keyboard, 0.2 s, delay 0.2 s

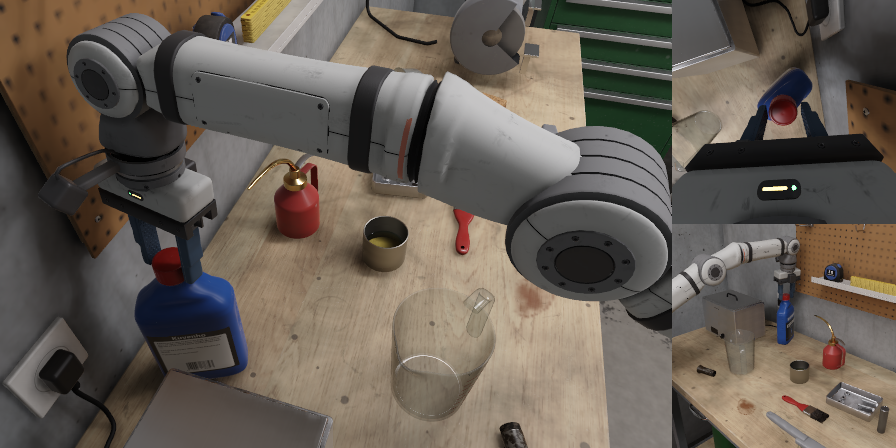R -182 424 355, -5 99 -10, -88 0 47, 48. Camera 1546, 0 72 70, 100 0 0

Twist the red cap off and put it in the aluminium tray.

> e2 z7
